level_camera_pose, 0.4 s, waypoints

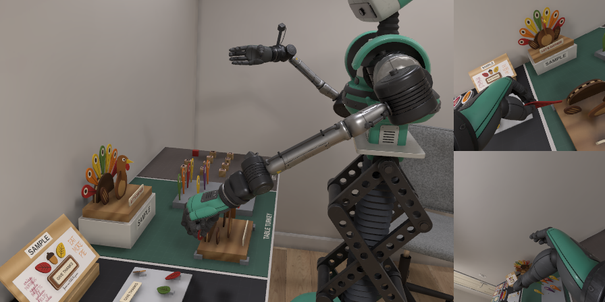R 79 131 1627, -37 1 -93, -93 5 37, 96, tips 15 -12 123, 21 106 124, 4 106 125, -13 107 122, -28 104 102. L -36 483 897, -6 96 26, 99 9 -11, 0, tips 14 -41 125, 23 -52 126, 6 -54 125, -10 -42 56, -22 -41 51. Base. Camera 589, 2 30 95, 100 -5 0
R520533657463501407407505537096t500500500i500500500m500500500r500500500l500500500 L491621474494596526599509489000t500500500i500500500m500500500r500500500l500500500 B500500500

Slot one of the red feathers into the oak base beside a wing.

L492622476494596526599509489000t503481493i498511496m500508496 B499500500
